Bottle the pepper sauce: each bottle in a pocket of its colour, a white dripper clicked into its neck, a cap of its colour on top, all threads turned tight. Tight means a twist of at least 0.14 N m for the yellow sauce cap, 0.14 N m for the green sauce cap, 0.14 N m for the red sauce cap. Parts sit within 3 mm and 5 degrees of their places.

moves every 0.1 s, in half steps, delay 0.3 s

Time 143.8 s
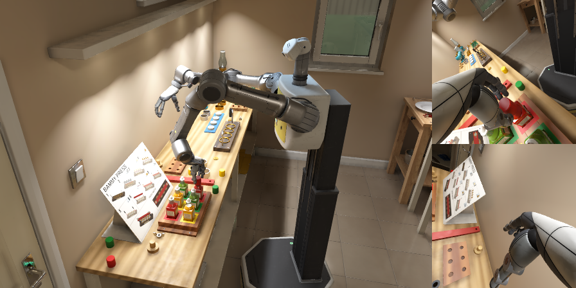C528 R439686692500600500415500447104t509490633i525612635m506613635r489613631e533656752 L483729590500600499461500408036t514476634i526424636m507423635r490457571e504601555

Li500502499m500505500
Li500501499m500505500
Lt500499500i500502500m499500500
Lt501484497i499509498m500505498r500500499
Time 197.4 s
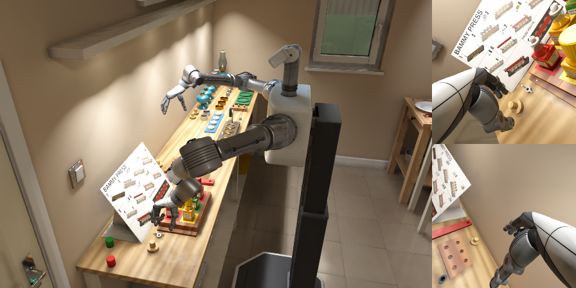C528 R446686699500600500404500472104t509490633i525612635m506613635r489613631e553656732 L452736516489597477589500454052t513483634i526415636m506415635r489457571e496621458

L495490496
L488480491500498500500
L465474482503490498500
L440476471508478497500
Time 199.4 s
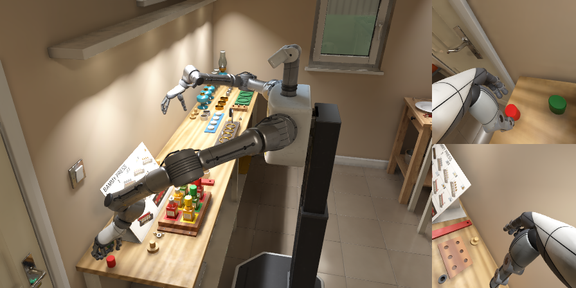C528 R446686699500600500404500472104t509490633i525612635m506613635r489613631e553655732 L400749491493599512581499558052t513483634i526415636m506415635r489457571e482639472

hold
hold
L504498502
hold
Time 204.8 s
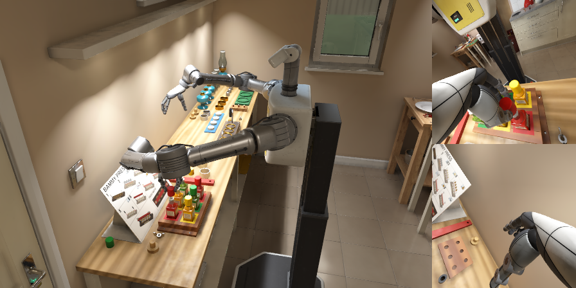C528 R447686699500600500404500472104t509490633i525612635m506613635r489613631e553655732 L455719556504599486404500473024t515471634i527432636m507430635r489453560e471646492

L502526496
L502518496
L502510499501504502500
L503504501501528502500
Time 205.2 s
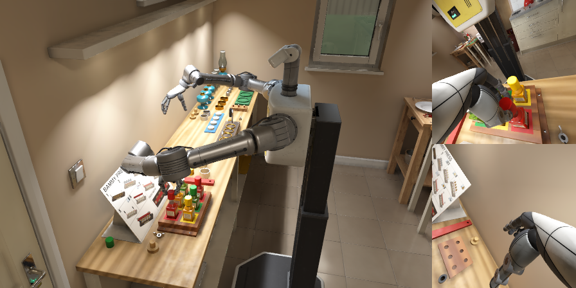C528 R447686699500600500404500472104t509490633i525612635m506613635r489613631e553655732 L455725556504599486404500473024t515471634i527431636m506430635r489453560e471649493

L504502500501558502500t504471490i496518494m500512495
L504502500500584500500t505468488i496519493m500514494
L504502500498600501500t505464486i496521492m500515494
L503502498498610501500t506463485i496522492m500516494
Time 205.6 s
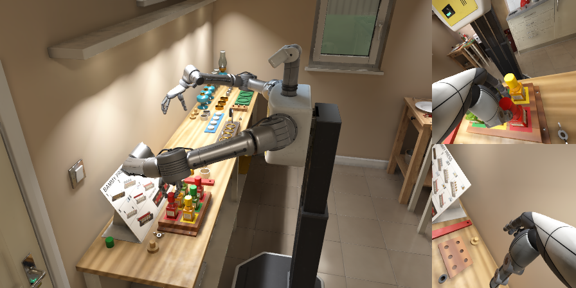C528 R447686699500600500404500472104t509490633i525612635m506613635r489613631e553655732 L455728555502599486402500481024t515471634i527432636m506430635r489453560e471650495

L504502495499612503500t505463485
L502502496499610503500t505463485m499516493
L502502496498610501500t505463485e492460529
L500502496498612501500t505463485
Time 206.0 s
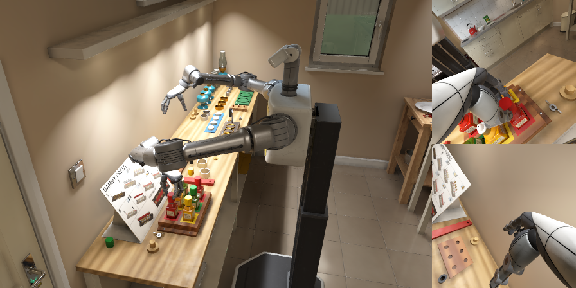C528 R447686699500600500404500472104t509490633i525612635m506613635r489613631e553655732 L455728555493599488412499547023t515470634i527432636m507430635r489453560e467646506

L500502496500612500500t505463485
L500502496500610500500t505463485
L500502496501610502500t505463485
L500502496501610502500t505463485
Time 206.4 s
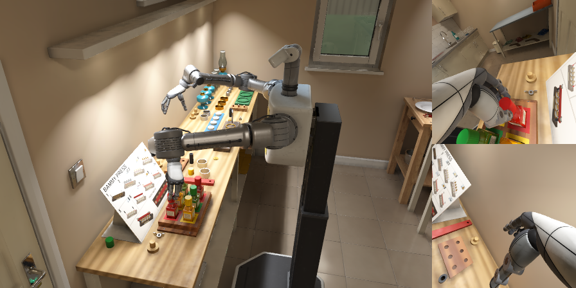C528 R447686699500600500404500472104t509490633i525612635m506613635r489613631e553655732 L455728555485599499483499598023t515470634i527432636m506431635r489453560e466636510

L501502497500610500500t505463485e516452457
L499502498500610500500t505463485m500515494
L499502498501612502500t505463485
L499504498501612502500t505463485e536454428
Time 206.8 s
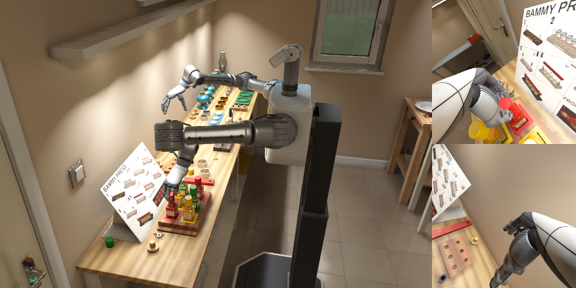C528 R447686699500600500404500472104t509490633i525612635m506613635r489613631e553655732 L454728555488599509550498587023t515471634i527432636m506431635r489453560e467629505

L499504498501612502500t505463485
L502504499501610502500t505463485e543474426
L502504499502610499500t505463485e546494422
L502506499502610499500t505463485e529490456
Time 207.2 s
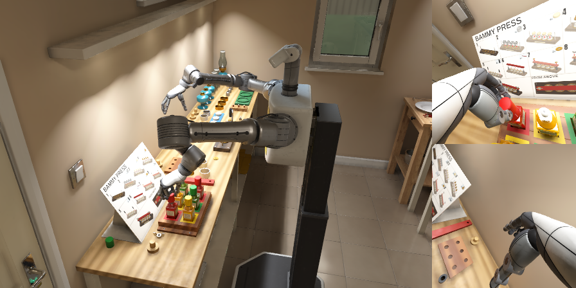C528 R447686699500600500404500472104t509490633i525612635m506613635r489613631e553656732 L454728555499599515599499514023t515471634i526432636m506431635r489453560e475616489

L499506503503610501500t505463485
L498504504504610502500t505463485
L498502504503612501500t505463485
L499502503500610500500t505463485
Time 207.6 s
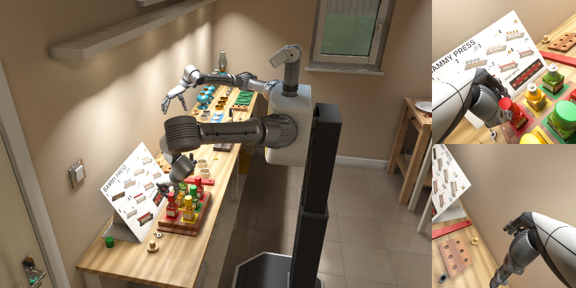C528 R447686699500600500404500472104t509490633i525612635m506613635r489613631e553656732 L455728555509599512585498447023t515471634i526432636m506431635r489453560e481613479

L503504501500602500500t505463485
L503504498500566500500t505463485i496522491
L504504495t505463485
L502504496500506500500t505463485
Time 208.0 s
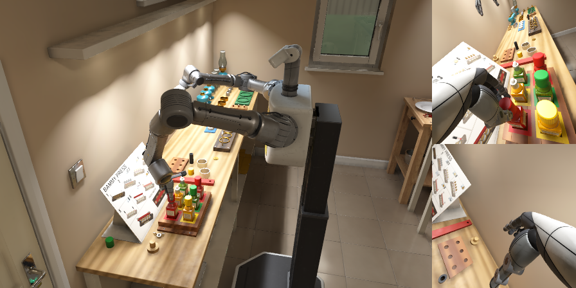C528 R446686699500600500404500472104t509490633i525612635m506613635r489613631e553656732 L454728556514599502512500401023t515471634i527432636m506431635r489453560e473602507

Lt505463485
Lt505463485
Lt503471490i496517494m500511496
L502502499t501490498i498506499m500504499
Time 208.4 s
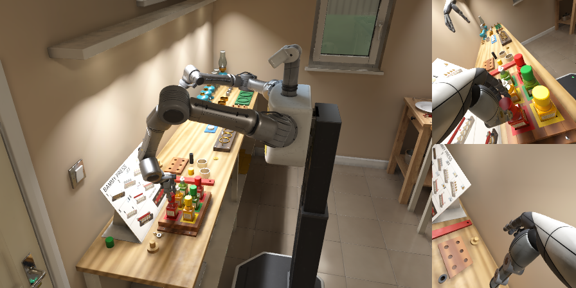C528 R447686699500600500404500472104t509490633i525612635m506613635r489613631e553656732 L455728555515599499492500400023t515471634i527432636m506431635r489453560e472602510

L502500499t500501500i500499500m500499500
hold
L503500501500494500500i500499500m500499500
L503500498501470502500t500499500i500499500m500499500
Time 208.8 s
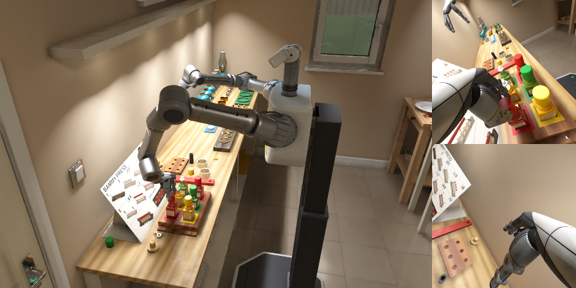C528 R447686699500600500404500472104t509490633i525612635m506613635r489613631e553656732 L455728556515599499492500400025t515472634i527431636m506430635r489453560e472602510

L503500498500442504500t500502500i500497500m500497500
L503500498500414507500t499505499i500492499m500493500r500502503
L503498498498398508500t499506499i499490499m500492500r500501505
L507500496495394508500i499494499m501495500r500501506
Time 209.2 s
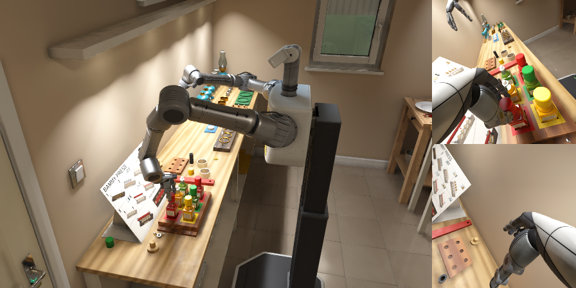C528 R446686699500600500404500472104t509490633i525612635m506613635r489613631e553656732 L455728556515599500500500400028t515474634i527430636m506429635r489453560e473602508

L507498493493398507500t500501500i499498500r500501506e535610375
L502496492492394505500t500498500r500501505e510602440
L498494497493390507500r500502504
L499496503492388505500t500498500r500501503
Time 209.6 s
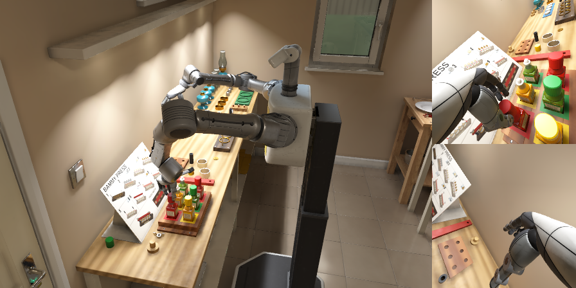C528 R447686699500600500404500472104t509490633i525612635m506613635r489613631e553656732 L455729556507600505571499429043t514480634i526421635m507421635r489454566e481615479

L500498504492388503500e447556582
L502500503496388500500
L503500501498388501500
L502498499498388501500
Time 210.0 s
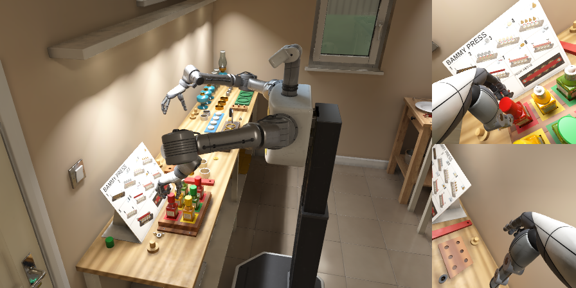C528 R447686699500600500404500472104t509490633i525612635m506613635r489613631e553656732 L455728555502600502600498502040t514478634i526421635m507421635r489456571e475629485

L502500499497388499500e474546568
L503500501497388499500e479532565
L503500501499388498500e483508560
L501500502499388498500e487498551
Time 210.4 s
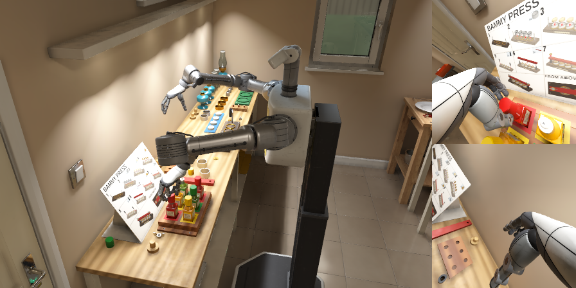C528 R447686699500600500404500472104t509490633i525612635m506613635r489613631e553656732 L455728555500600502567499574040t514477634i526421635m507421635r489456571e468639499

L500500500500388500500e493506530
L499500498500386500500
L501500497500388500500
L502502496502388499500e507534477
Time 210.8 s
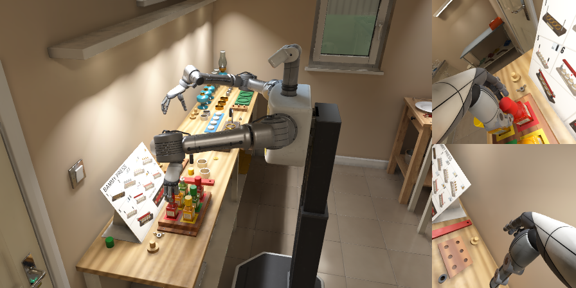C528 R447686699500600500404500472104t509490633i525612635m506613635r489613631e553655732 L455728555500600500492500600040t514477634i526421635m507421635r489456571e466640508

L502500499502388499500
L500500500500386500500
L500498500500386500500
L501500497503386501500e534534425
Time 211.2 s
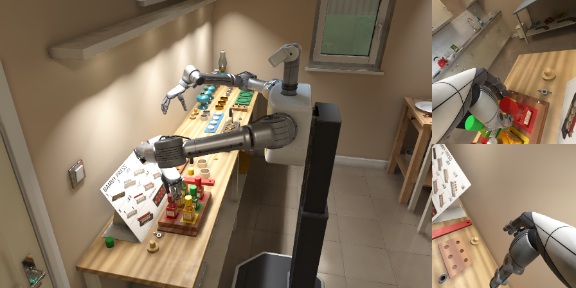C528 R447686699500600500404500472104t509490633i525612635m506613635r489613631e553655732 L455728555500600500429500570040t514477634i526421635m507421635r489456571e467645504

L501500497503390501500
L501500497503424501500
L500500500503468501500
hold
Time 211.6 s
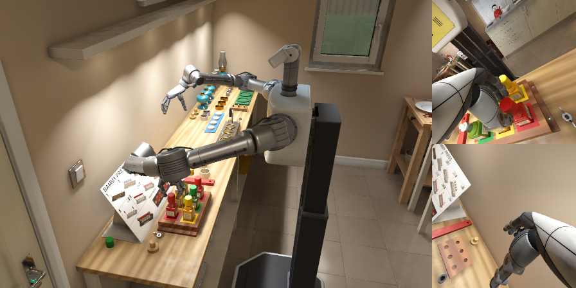C528 R447686699500600500404500472104t509490633i525612635m506613635r489613631e553655732 L455728555500600500401500485040t514477634i526421635m507421635r489456571e474652487

hold
L500498500500500500500
hold
Lt500499500i500503500m500502500
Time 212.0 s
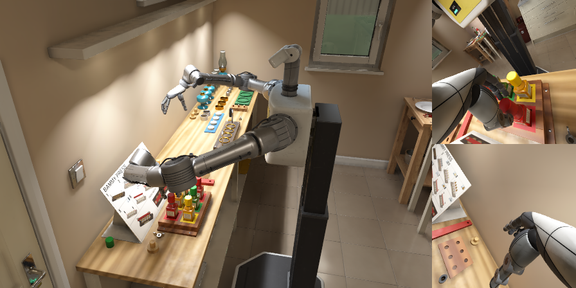C528 R447686699500600500404500472104t509490633i525612635m506613635r489613631e553655732 L455728555500600501408501462040t514477634i526421635m507421635r489456571e476652483

Lt501496500i500505500m500505500
hold
Li500505500m500505500
Lt500497500i500505500m500505500
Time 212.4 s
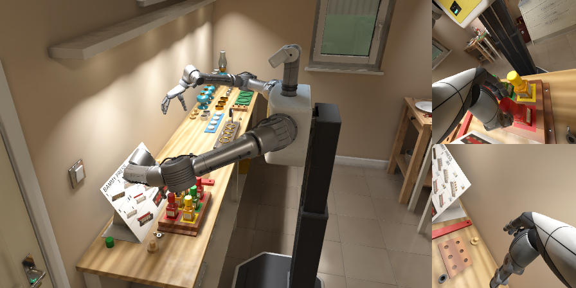C528 R447686699500600500404500472104t509490633i525612635m506613635r489613631e553655732 L455728555501600501408501462038t514477634i526422635m507422635r489456571e476652483

Lt500502500i500505500m500505500
Li500505500m500505500
Lt500498500i499502500m500501500
Lt501482496i498507497m499506497r500500498
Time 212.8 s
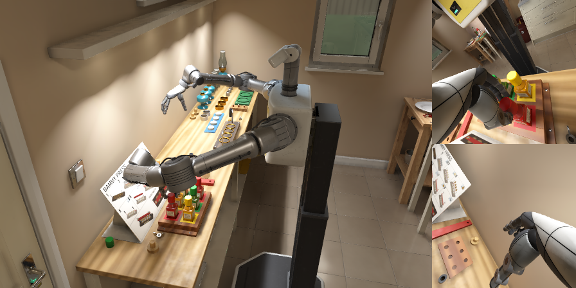C528 R446686699500600500404500472104t509490633i525612635m506613635r489613631e553655732 L455728555501600501408501462029t515474634i526429635m507429635r489456571e476652484

Lt503470491i498512495m499511494r500500497
L502500499500510500500t503468489i498516494m499514493r500500497
L503498498500538500500t503469490i498517495m500515494r500500497
L503498498501566502500t503469489i497518494r500500497
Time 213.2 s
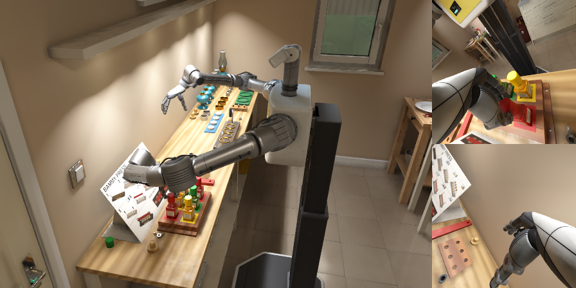C528 R447686699500600500404500472104t509490633i525612635m506613635r489613631e553655732 L455728555501600501408501462027t515474634i525431635m507431635r489456571e476652484

L503500501501592502500t503467487i497519493m499516493r500500497
L500500500499606503500t503466487r500499497
L502500499498612501500t503467487r500499497
L502500499498612501500t503467487r500499497
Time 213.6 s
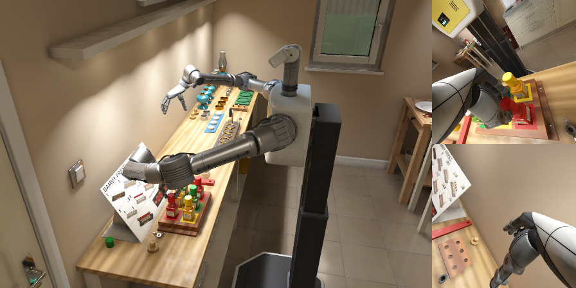C528 R447686699500600500404500472104t509490633i525612635m506613635r489613631e553655732 L455728555500600502400500494024t515472634i526431635m507432634r489456566e472651492

L501500497498612501500t503467487r500499497
L501500497499612503500t502467487
L499500498499612503500t502467487m501514494r500499498
L499500498499612503500t502467487r500499499
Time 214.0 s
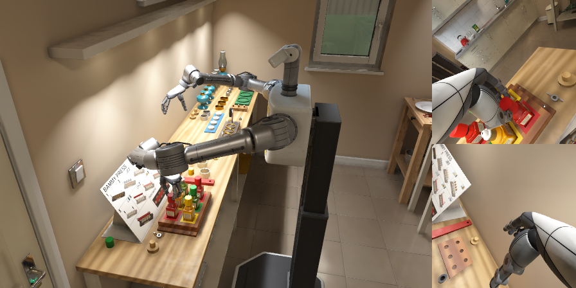C528 R447686699500600500404500472104t509490633i525612635m506613635r489613631e553655732 L455728555501600502427500568023t515471634i527431635m505433634r489455562e467646504

L500500500499612503500t502467487e496456512
L502500499501610502500t502467487
L502500499501612502500t502467487
L502500499501612502500t502467487
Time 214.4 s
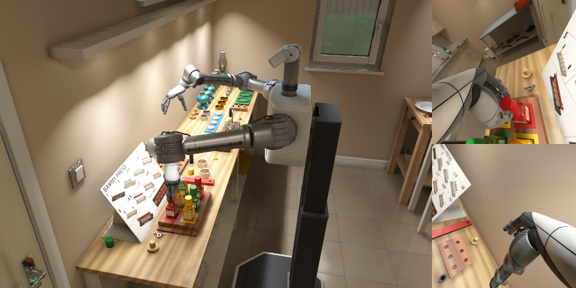C528 R447686699500600500404500472104t509490633i525612635m506613635r489613631e553655732 L455728555500600501490499599023t515471634i527431635m506433634r489454560e466640507

L500502500501610502500t502467487
L501502502501610502500t502467487e521454450
L503502501501610502500t502467487
L503502498501610502500t502467487
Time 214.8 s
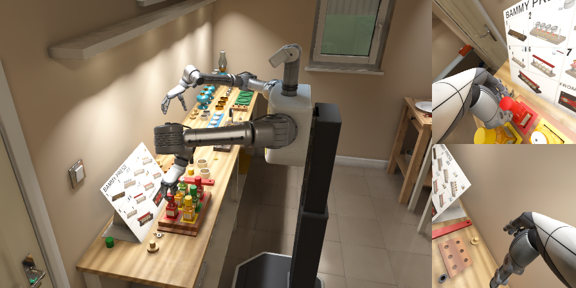C528 R447686699500600500404500472104t509490633i525612635m506613635r489613631e553655732 L455728555500600501565499576023t515471633i527431635m507433634r489453560e467630504

L503502498501608502500t502467487
L503502498503606501500t502467487e538460444
L501500497502596499500t501467487e532466457
L501500497502586499500t501467487e526482463
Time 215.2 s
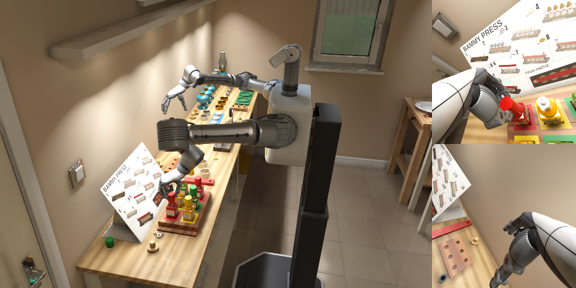C528 R447686699500600500404500472104t509490633i525612635m506613635r489613631e553656732 L454729556500600500600500504023t515471633i527431635m507433634r489453560e473621491

L502500499502576499500t501467487e514486484
L504502500504572500500t501467487i496519493e498468523
L502500503504570500500t501467488i496520493
L501500502502558499500t501467488m500513495
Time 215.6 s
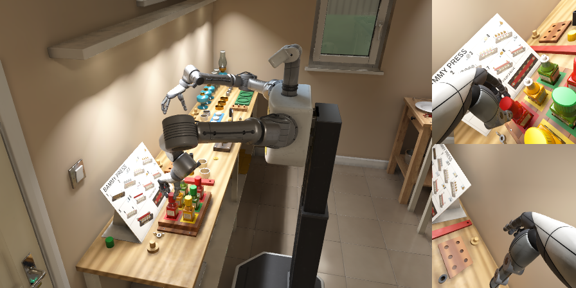C528 R447686699500600500404500472104t509490633i525612635m506613635r489613631e553655732 L455729556500600499578499437023t515471633i527431635m507433634r489453560e480614481

L500500500499532498500t501467487m500511495
L503498501500500500500t501467487i496521492m500509496
Lt501468488
Lt501468488i496522492m499506497
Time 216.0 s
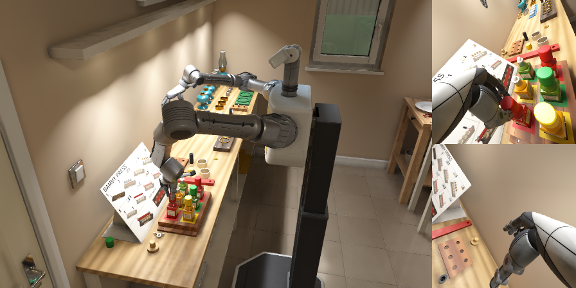C528 R446686699500600500404500472104t509490633i525612635m506613635r489613631e553656732 L455729556500600501537501407021t515470633i527430635m507436633r489453560e478604492

Lt501468488
Lt500468488
Lt500470489i496522492
Lt500485496i498511497m500502499
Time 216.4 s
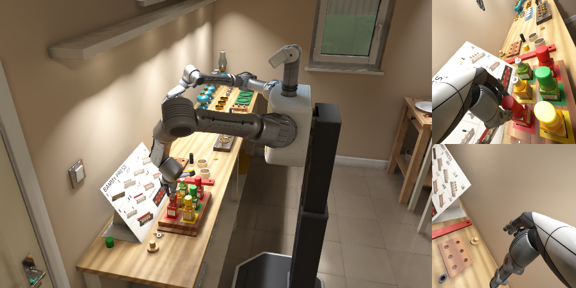C528 R447686699500600500404500472104t509490633i525612635m506613635r489613631e553656732 L455729556500600501540501408020t515469633i527430636m506437633r489453560e478605490

L503498498t500501500i500501500m500499500
Li500499500
Lm500499500
Lt500500499i500499500m500499500
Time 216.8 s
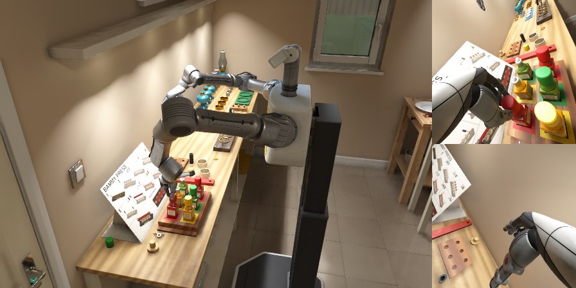C528 R446686699500600500404500472104t509490633i525612635m506613635r489613631e553656732 L455729556500600501540501408020t515470633i527429636m506438633r489453560e478605490

Lt500501500i500499500m500498500
L502492499t499504500i499495500m500493501r500501501
L502478499t499508500i499493499m500485501r500502505
L497460495500496500500t499506501i499495500m501487502r500501506
L489442490500490500500r500501506
